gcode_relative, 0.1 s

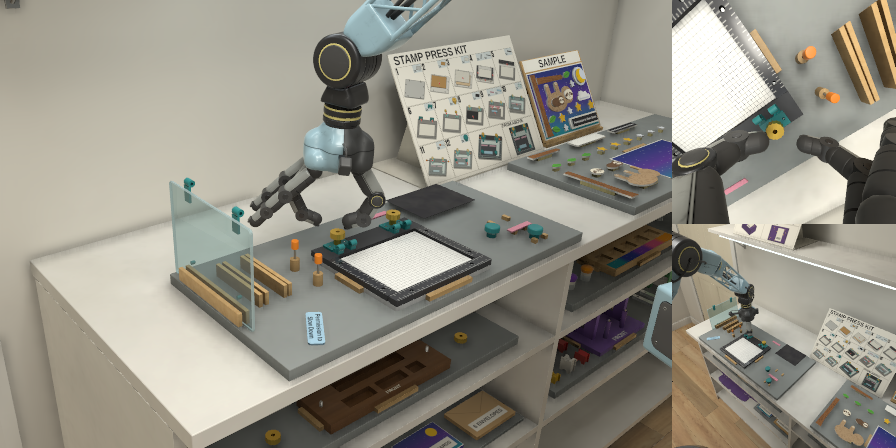R 710 370 927, 2 6 -100, 35 93 7, 33, tips 0 -30 160, 30 125 157, 0 26 160, -30 125 157. Base. Camera -283 802 1439, 83 -37 -43, -39 -92 3

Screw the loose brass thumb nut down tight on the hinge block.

G91 G1 X-2.7 Y-2.3 Z-1.5 A-0.9 B0.5 C0.0 S30.0
